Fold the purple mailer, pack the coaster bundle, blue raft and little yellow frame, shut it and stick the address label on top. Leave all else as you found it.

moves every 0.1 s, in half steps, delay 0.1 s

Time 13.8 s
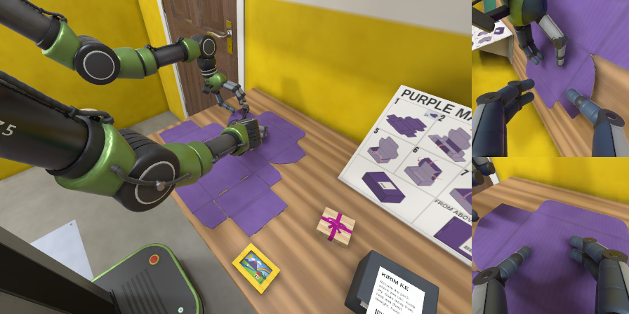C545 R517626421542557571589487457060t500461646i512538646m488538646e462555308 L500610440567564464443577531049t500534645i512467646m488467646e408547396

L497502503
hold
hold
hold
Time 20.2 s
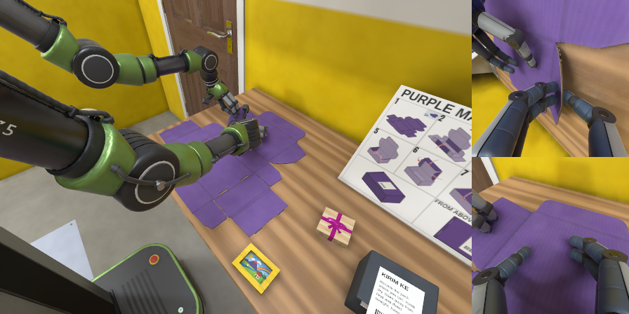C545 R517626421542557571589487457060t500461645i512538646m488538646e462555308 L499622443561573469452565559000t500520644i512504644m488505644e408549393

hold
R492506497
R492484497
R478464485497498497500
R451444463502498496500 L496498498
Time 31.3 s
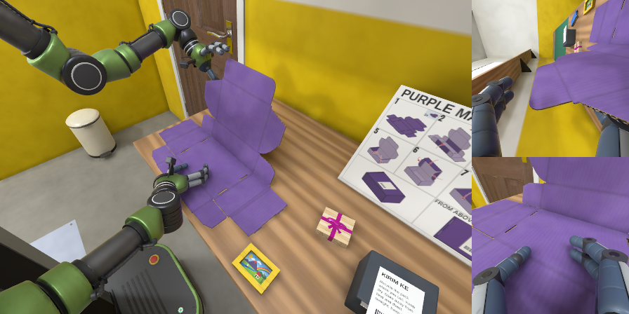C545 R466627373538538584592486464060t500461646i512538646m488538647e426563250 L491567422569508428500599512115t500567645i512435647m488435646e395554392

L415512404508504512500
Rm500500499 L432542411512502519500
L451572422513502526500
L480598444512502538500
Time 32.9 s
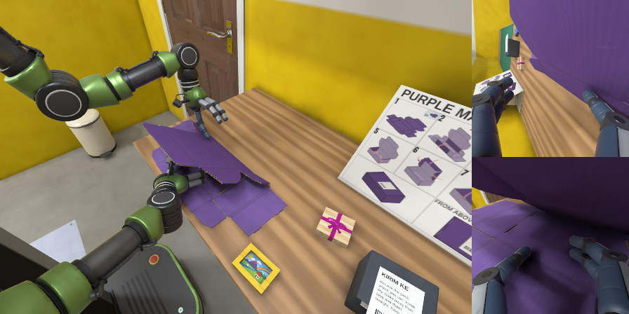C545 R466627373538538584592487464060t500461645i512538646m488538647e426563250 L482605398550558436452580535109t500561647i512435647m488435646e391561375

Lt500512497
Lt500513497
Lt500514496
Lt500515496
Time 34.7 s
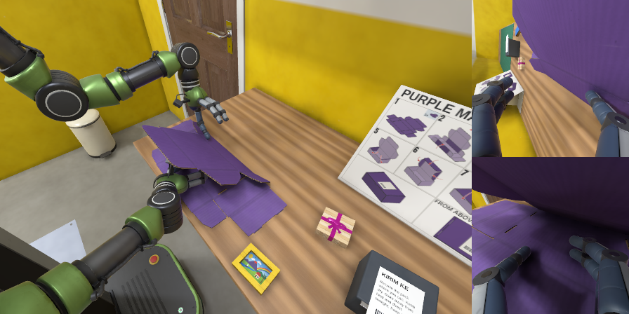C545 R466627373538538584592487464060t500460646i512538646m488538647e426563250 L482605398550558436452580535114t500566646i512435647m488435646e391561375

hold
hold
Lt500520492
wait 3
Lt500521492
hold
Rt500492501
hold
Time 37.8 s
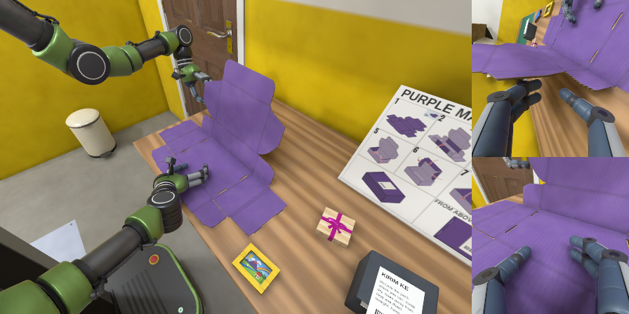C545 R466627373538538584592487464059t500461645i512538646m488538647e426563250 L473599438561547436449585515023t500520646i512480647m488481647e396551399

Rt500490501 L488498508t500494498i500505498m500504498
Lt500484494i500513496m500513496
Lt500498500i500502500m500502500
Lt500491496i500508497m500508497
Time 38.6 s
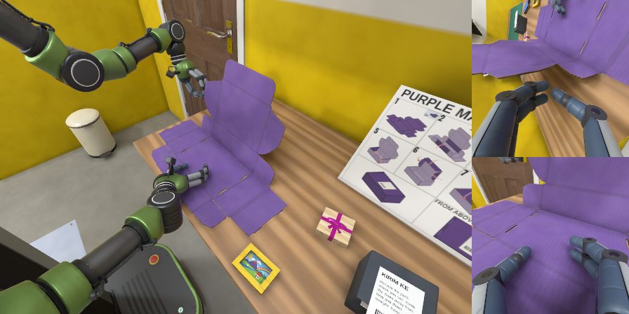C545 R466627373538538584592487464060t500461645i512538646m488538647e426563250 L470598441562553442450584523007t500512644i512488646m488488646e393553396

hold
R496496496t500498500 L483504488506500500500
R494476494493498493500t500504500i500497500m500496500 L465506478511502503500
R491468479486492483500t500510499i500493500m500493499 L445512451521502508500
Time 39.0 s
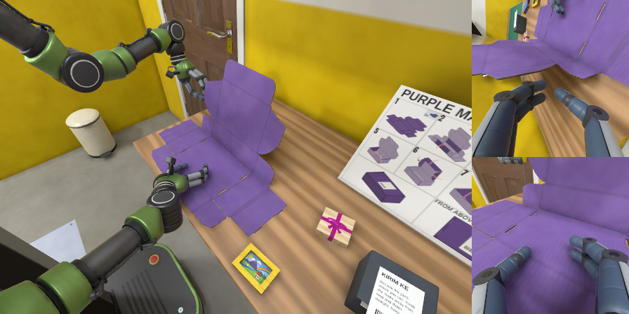C545 R466627373538539584592486464060t500461646i512538646m488538647e426563250 L469598440562554443450583524012t500515646i512486647m488486647e393554396

R487466460478484468500t500515497i500489499m500489498 L437514425529504511500
R478472430463474450500t500514497i500489498m500489498 L453524396535506514500
R471474409449468435500t500497501i500501501m500501501 L485532379538506517500
R467472399440464425500i500504501 L526544368539508518500
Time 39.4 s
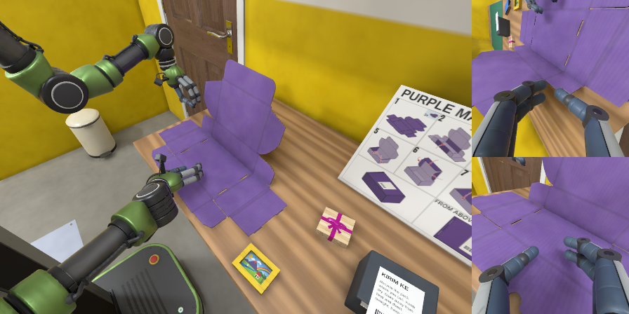C545 R463621366537543582591465477035t500475643i512527645m488527645e423560243 L461601429557566451446575538012t500515646i512486647m488486647e385561382

R469472397436464421500i500506501m500506501 L556552364539508518500
R474476403433464418500 L574558363539508518500
R481484413434466422500 L578562365541508517500
R493502440446472435500 L574570372542508515500
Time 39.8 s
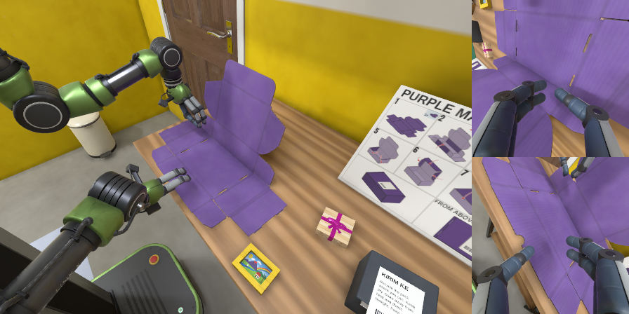C545 R458617350542554573568428515049t500466646i512533646m488533647e426555229 L469610408547581465440558555012t500515646i512486647m488486647e381564368

R502522468462482454500 L567578387539508512500
R504532490478490474500 L544576422530506508500
R503532500 L521568458
R500522503 L506552486
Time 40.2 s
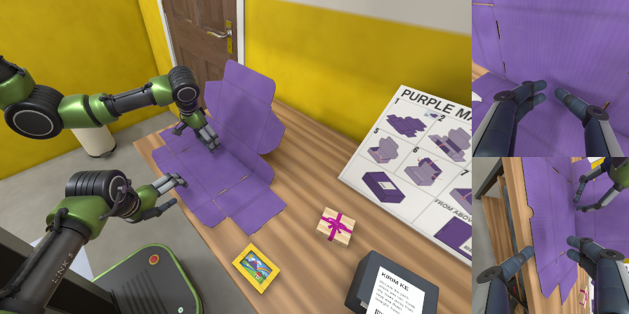C545 R459620344548557567546419537050t500466646i512533646m488533646e436555227 L479622391540590481439541568012t500515646i512486647m488486647e383564363

R499514501 L497538497
L496524498
Lt500504502
Lt500507503
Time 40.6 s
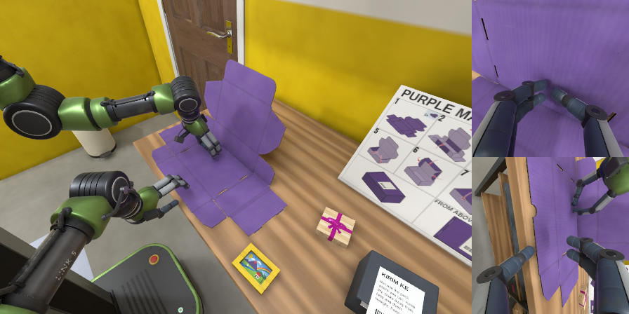C545 R459621344548557566545419538050t500466646i512533646m488533646e435555229 L480626391541590483440540569007t500510643i512486647m488486647e383564362

Lt500509504
Lt500511504
Lt500512505
R503502503t500499500 Lt500513505
R510504510 Lt500514505
R518504516 Lt500515506
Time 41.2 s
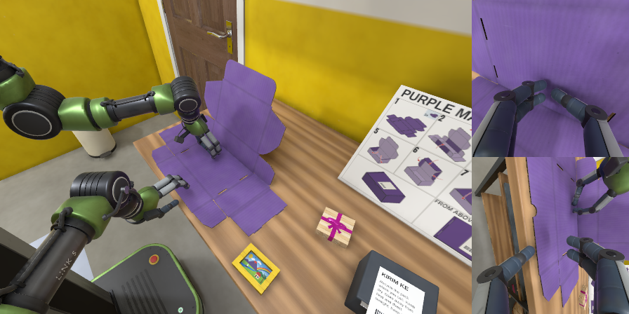C545 R460622344548558566545419538049t500467646i512533646m488533646e435555229 L480626391540590483440540569007t500510643i512486647m488486647e383564362

R522504520t500498500 Lt500516506
R521502519 Lt500517506
R514496512 Lt500518506
R508490509 Lt500518506
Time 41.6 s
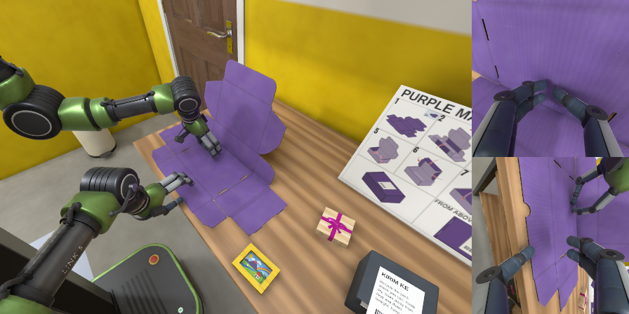C545 R463622347548558566545419538050t500466645i512533646m488533646e432557232 L480626391541590483440540569008t500511644i512486647m488486647e383564362

R505486509 Lt500519506
R504478507 L496520496t500520506
R504470507t500504500
R505464509t500506500 Lt500521506
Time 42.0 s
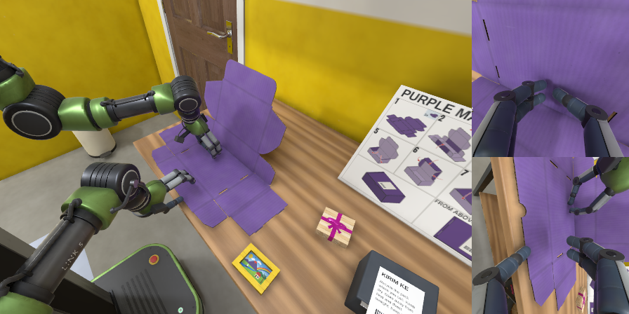C545 R463619347548559565546420539056t500460646i512533646m488533646e431557232 L480626391541590483440540569009t500512644i512486647m488486647e384564362

R507462510t500507500 Lt500522506
R511462514t500509499
R514462517t500511499 Lt500523506
R518464519t500512499 Lt500523505
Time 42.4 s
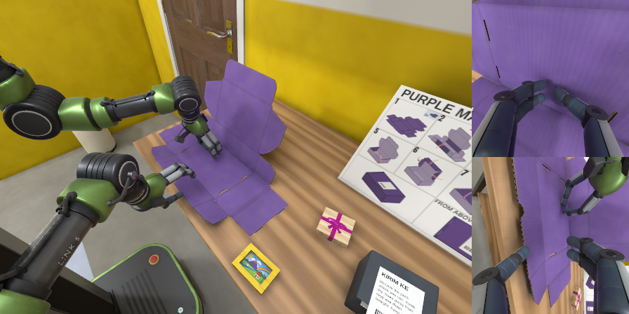C545 R465614348548559565545420539057t500459646i512533646m488533646e431557232 L480626391541590483440540569010t500513645i512486647m488486647e384564362

R519468520t500513499 Lt500524505
R522470523t500512499 Lt500524505
R523474525 Lt500524505
R530484532t500509499 Lt500525505
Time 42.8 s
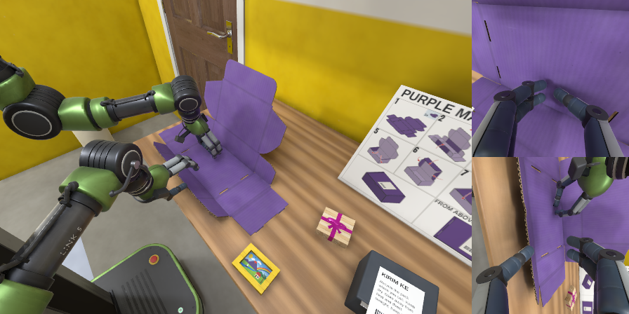C545 R468608350548558565545420539050t500466646i512533646m488533646e429558235 L480626391541590483440540569011t500514645i512486647m488486647e384564362

R539500538
R548510545t500505499 Lt500525505
R555512549t500501500 Lt500525505
R558512550t500495501 Lt500525505
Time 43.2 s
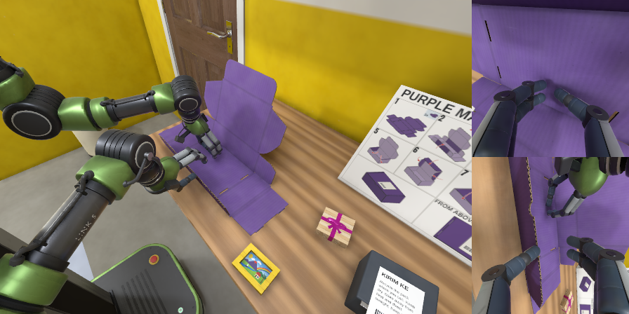C545 R474607356548558566545419538041t500475644i512533646m488533646e428560241 L480625390541590483440540569011t500514645i512486647m488486647e384564362

R558514550t500494501 Lt500526505
R553522544t500494501
R546530539t500494501
R533528529t500494501 Lt500527505
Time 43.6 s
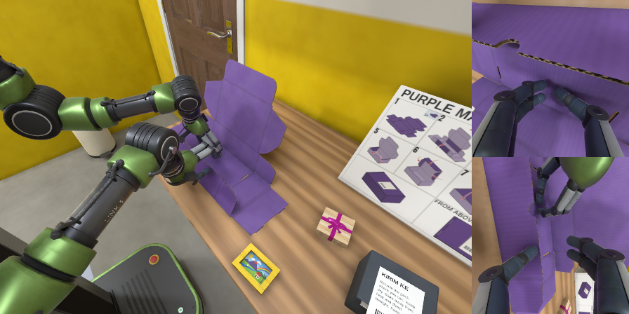C545 R483610363548558566545419538046t500470645i512533646m488533646e428563251 L480625390541590483440540569011t500514645i512486647m488486647e384564362

R519520517t500494501
Rt500495501
Rt500494502 Lt500527505
Lt500527505
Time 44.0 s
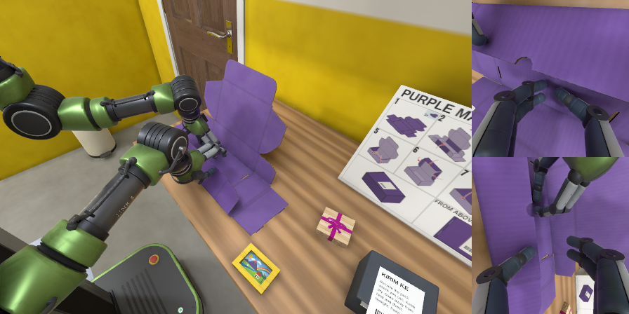C545 R485612365548558566545420538048t500468645i512533646m488533646e429564256 L480625390541590483440541569012t500515645i512486647m488486647e384564362

Rt500494502
Rt500493502 Lt500528505
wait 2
Rt500492502
hold
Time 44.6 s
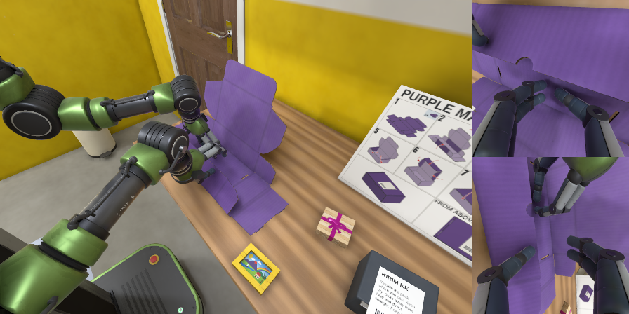C545 R485612365548558566546420538048t500468645i512533646m488533646e429564256 L480625390541590483440541569012t500515645i512486647m488486647e384564362

hold
Rt500492501 Lt500529505
hold
Rt500491501
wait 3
Rt500491502
hold
Lt500529505
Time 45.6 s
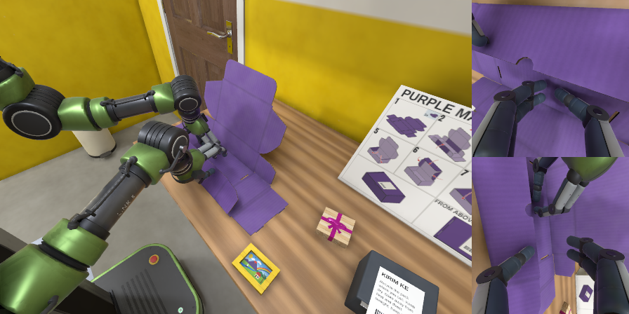C545 R486611365548558566546420538049t500467645i512533646m488533646e430564256 L480625390541590483440541569012t500515645i512486647m488486647e384564362

hold
Rt500490501
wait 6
Lt500530505
hold
R501510501
R483496488
R465484472
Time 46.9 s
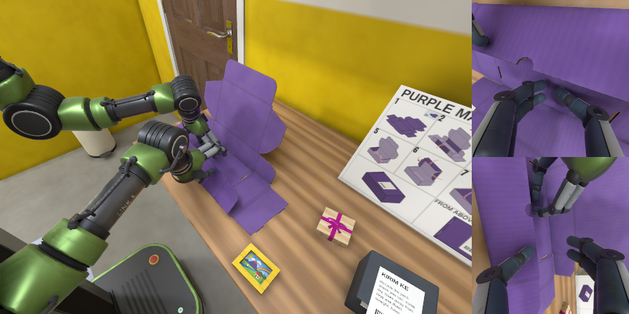C545 R486611365548558566546420538050t500466645i512533646m488533646e430564256 L481625390541590483440541569012t500515645i512486647m488486647e384564362

R445482456
R432484449
R425490444t500499500
R429494446t500502500
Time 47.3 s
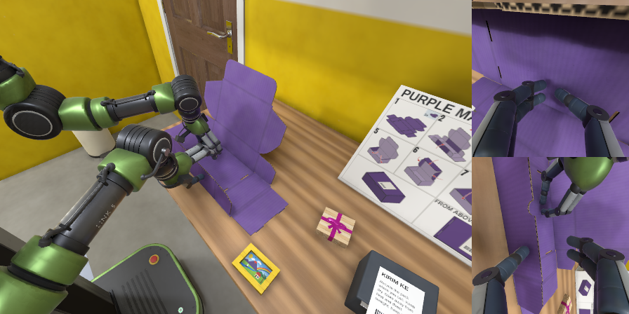C545 R478608359548558566545419538059t500457647i512533646m488533646e428562248 L481625390541590483440540569012t500515645i512486647m488486647e384564362

R449496461t500507499
Rt500508499
hold
hold
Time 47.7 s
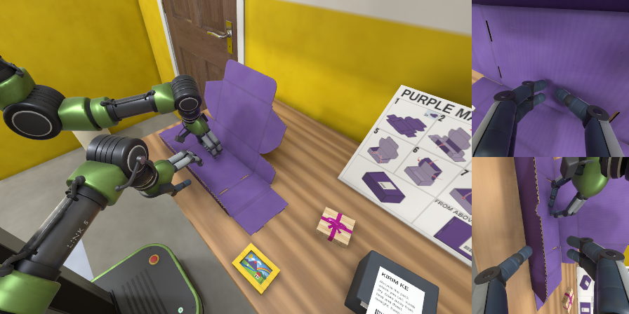C545 R470607352548557566545419538053t500463646i512533646m488533646e428559238 L481625390541590483440540569012t500515645i512486647m488486647e384564362

R496504501
Rt500501500
hold
R499502493499492499500t500505500i500495500m500495500
R499502479496480496500t500505500
R505506456490460493500t500505500
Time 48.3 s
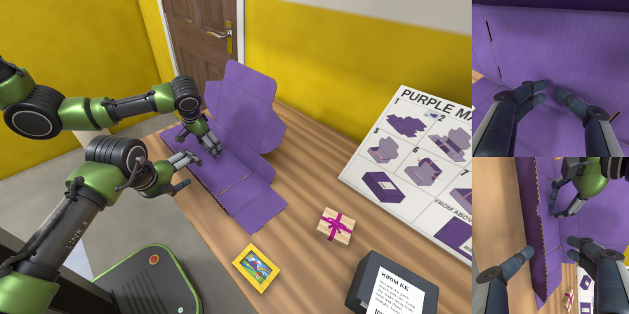C545 R470607352548557566544419538049t500466646i512533646m488533646e428559237 L481625390541590483440540569012t500515645i512486647m488486647e384564362

R509518431483436491500t500505500i500495500m500495500
R516528416479418490500t500505500i500495500m500495500
R525540410476408489500t500505500i500495500m500495500
R533546413478404491500t500505500i500495500m500495500 Lt500530504
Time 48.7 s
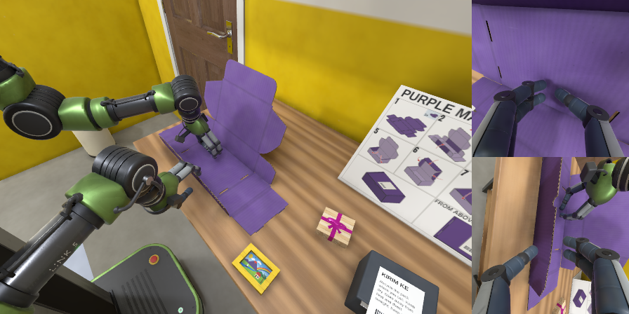C545 R471609343530561574527421555037t500473646i512527646m488526646e417556235 L481625390541590483440540569012t500515645i512486647m488486647e384564362

R547552416480402494500t500505500i500495500m500495500
R560556424484402498500t500505500i500495500m500495500
R574556438494406503500t500505500i500495500m500495500
R575552457501418504500t500505500i500495500m500495500 Lt500530505
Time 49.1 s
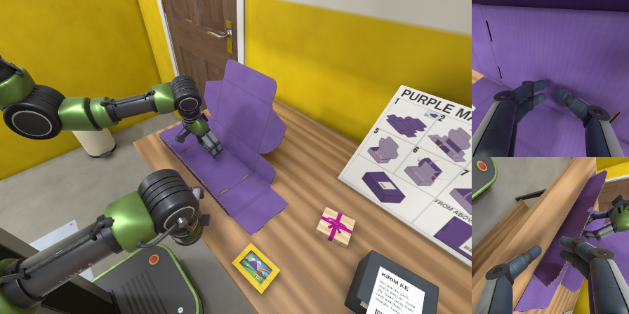C545 R477617330492568573490427568026t500478646i512521646m488521646e407559252 L481625390541590483440541569013t500516645i512486647m488486647e384564362

R558542486504444504500t500505500i500495500m500495500
R542528512503470500500t500505500i500495500m500495500
R537510536500486500500t500505500i500495500m500495500 Lt500529505
R545498553499492499500t500505500i500495500m500495500
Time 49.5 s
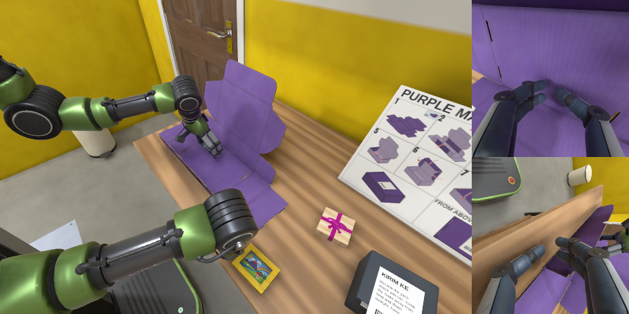C545 R486624325464566566469425559014t500484646i512516646m488515647e419564265 L481625390541590483440540569013t500516645i512486647m488486647e384564362

R555494564499490499500t500505500i500495500m500495500
R555496572499488499500t500505500i500495500m500495500
R543498580499486501500t500505500i500495500m500495500
R526498586498488504500t500505500i500495500m500495500
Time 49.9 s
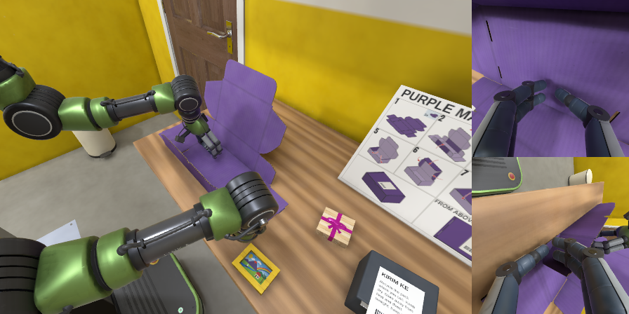C545 R494624334461567563465426557003t500490646i512510647m488510646e431566269 L481625390541590483440540569013t500516645i512486647m488486647e384564362

R503500591496494507500t500501500i500499500m500499500
R482500589493498513500t500505498i500497499m500497499 Lt500528505
R464502584491502517500t500509495i500493497m500494497
R451502577490506518500t500513493i500490495m500491496
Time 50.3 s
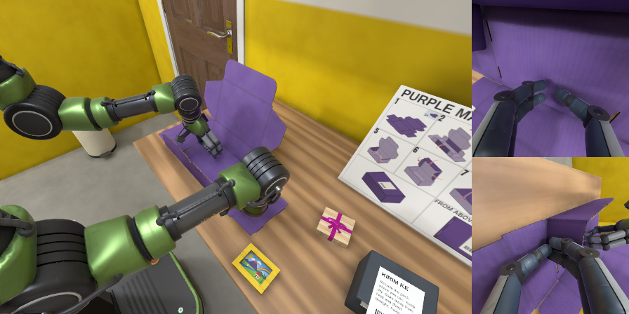C545 R497623348455567560465426557000t500494645i512507646m488505646e442566275 L481625390541590483440540569013t500516645i512486647m488486647e384564362

R438502559490508518500t500511495i500492497
R430502542493508515500t500503499i500499500m500498499
R430502522493506513500t500500501i500501501m500500501
R439504508496506510500
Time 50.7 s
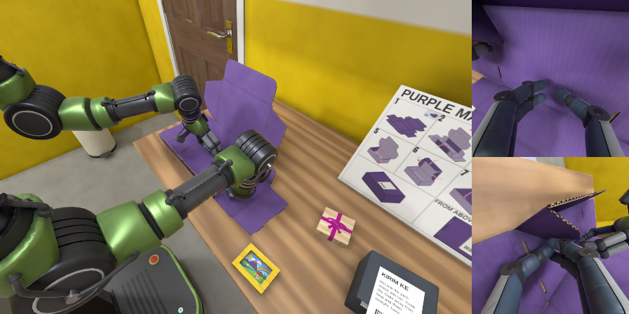C545 R488623358451565558474426562000t500497644i512503645m488503645e444565279 L481625390541590483440540569013t500516645i512486647m488486647e384564362

R460504502t500501500m500499500 Lt500527505
Rt500502499i500499500
R493502501
hold
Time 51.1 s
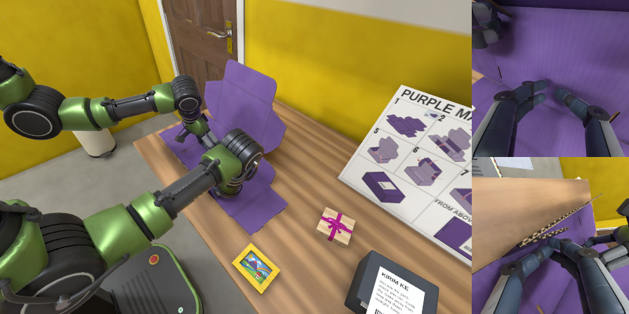C545 R480623359450564558479426564000t500496645i512505646m488504646e442566277 L481625390541590483440540569013t500516645i512486647m488486647e384564362

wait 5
Lt500526505
hold
hold
hold
R510502499500498497500
R541502494503496494500
R574500482507492487500
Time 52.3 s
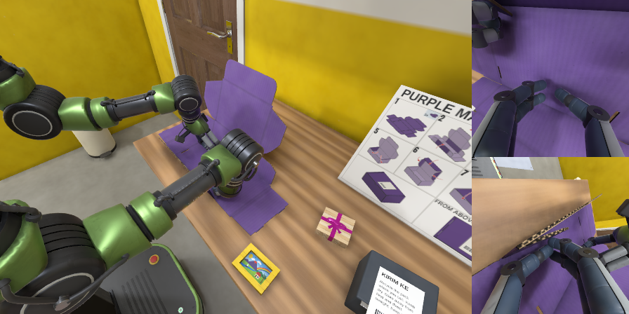C545 R480623359450564558479426564000t500496645i512505646m488505646e442566277 L481625390541590483440540569012t500515645i512486647m488486647e384564362

R589500457510490482500
R584498431512490478500
R572496410509494478500
R555492409508496482500
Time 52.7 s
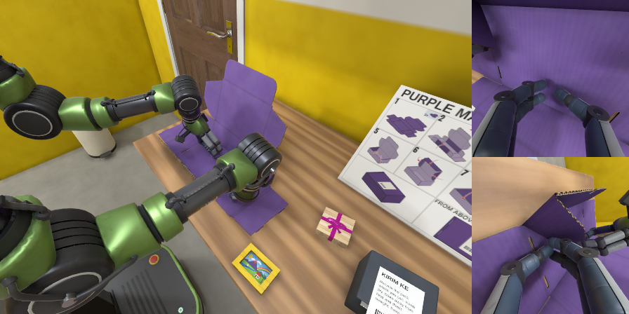C545 R493623354452565559470425559000t500496645i512505646m488505646e444565278 L481625390541590483440540569012t500515645i512486647m488486647e384564362

R534492434505498487500 Lt500526505
hold
hold
hold
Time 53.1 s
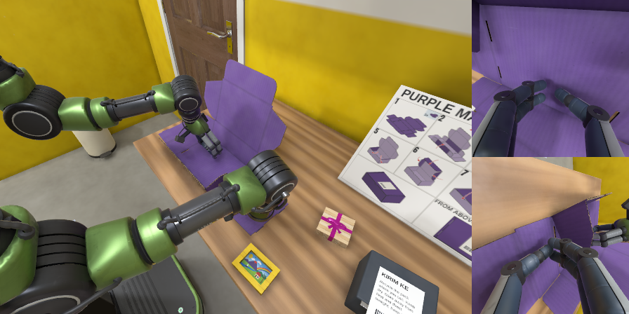C545 R500622342456567560463425555000t500496645i512505646m488505646e441566275 L481625390541590483440540569012t500515645i512486647m488486647e384564362

hold
Lt500525506
R499502501
R498504504
Lt500526505
hold
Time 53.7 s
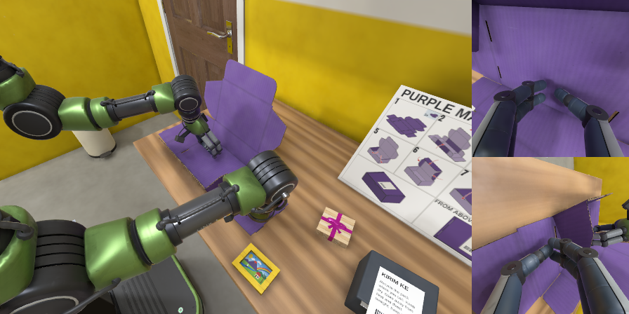C545 R500622342457567560462426555000t500496645i512505646m488505646e441566275 L480625390541590483440540569012t500515646i512486647m488486647e384564362

hold
R499502501
Lt500527505
hold
hold
hold
Lt500528504
hold
hold
hold
Lt500528505
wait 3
Lt500528505
R508502503
R534500509500498500500
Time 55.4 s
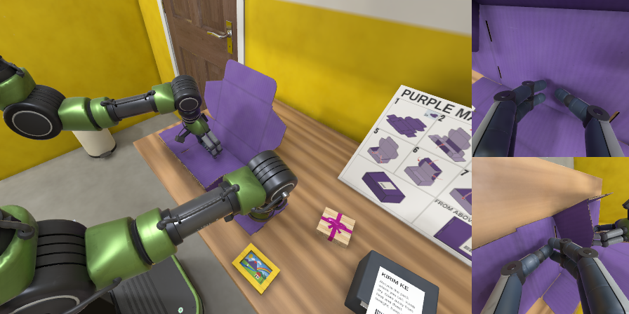C545 R500622342457567560462426555000t500496645i512505646m488505646e441566275 L481625390541590483440540569012t500515645i512486647m488486647e384564362

R570500516499496501500
R613500523497492500500
R642500530497490500500
R652502535499488499500
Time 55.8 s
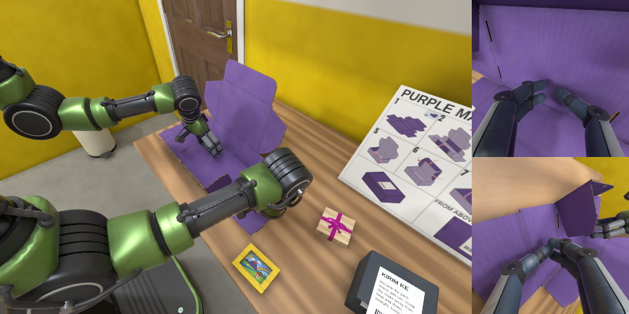C545 R509622344455567559462426555000t500496645i512505646m488505646e450565279 L481625390541590483440540569012t500515645i512486647m488486647e384564362

R636504544501488499500
R605508561504486499500
R566512572506486500500
R526514571506486500500
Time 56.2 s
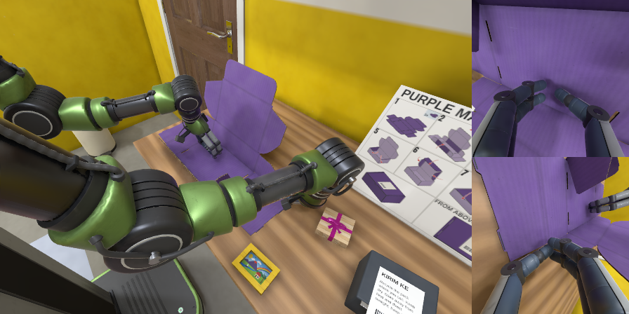C545 R532623351451566556458425551000t500496645i512505646m488505646e474557290 L481625390541590483440540569012t500515645i512486647m488486647e383564362

R497516564504490502500
R479518550
R468514530501500499500
R453498503500504497500
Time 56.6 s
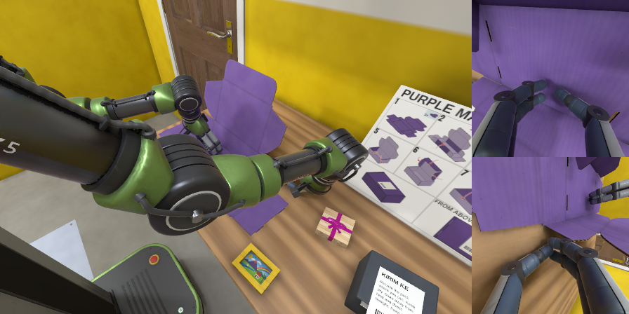C545 R535625361446564555456423546000t500496645i512505646m488505646e483550298 L481625390541590483440540569012t500515645i512486647m488486647e383564362

R440486477500508494500
R426484460500516492500
R416490458502522487500
R406496468502528484500
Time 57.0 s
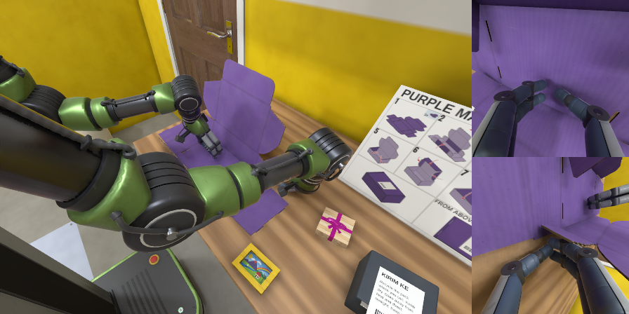C545 R527624360450565557455424548000t500496645i512504646m488505646e472557293 L481625390541590483440540569012t500515645i512486647m488486647e383564362

R403498488502530479500
R404500509499530476500
R409500532498530472500
R417498549495530469500
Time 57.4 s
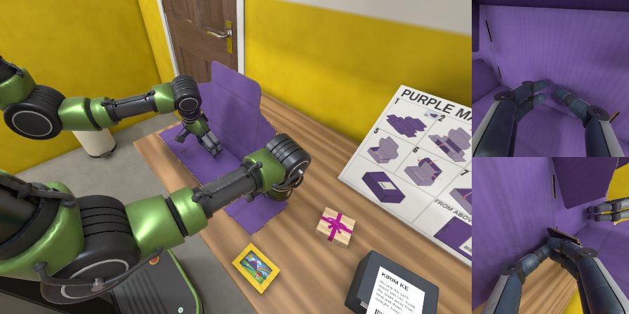C545 R513624357467570564455429555000t500496645i512504646m488505646e450565281 L481625390541590483440540569012t500515645i512486647m488486647e383564362

R429498565494528467500
R446498576494526470500 Lt500527505
R464500581494520476500
R487500576495514483500
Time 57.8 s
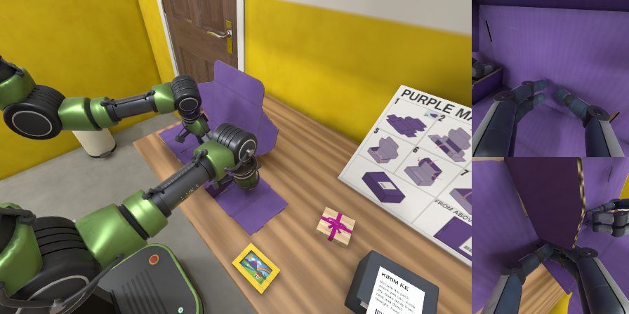C545 R502623366490576564453440565000t500496645i512504646m488504646e440566276 L481625390541590483440540569012t500515645i512486647m488486647e384564362

R500502561497510491500
R503502538
hold
R500502506500500500500
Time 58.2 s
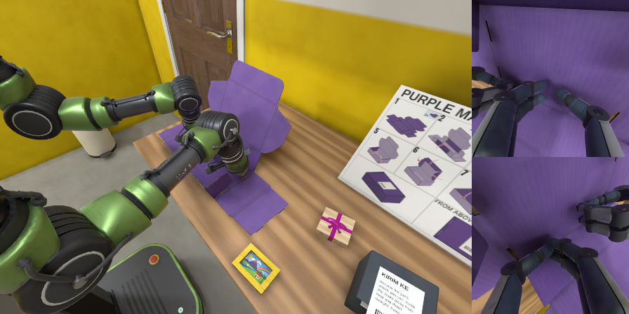C545 R501623376501578563454444569000t500496645i512504646m488504646e442565281 L481625390541590483440540569012t500515645i512486647m488486647e384564362

hold
hold
hold
hold
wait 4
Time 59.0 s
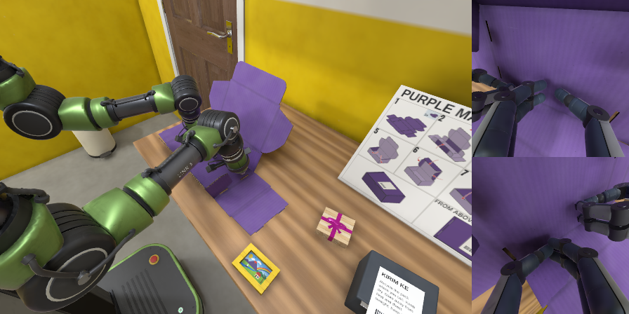C545 R501623377501578563454444569000t500496645i512504646m488504646e443565281 L481625390541590483440540569012t500515645i512486647m488486647e384564362

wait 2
R499502487501498501500
R500502450503492509500
R509502417505484517500
R532504400509476527500
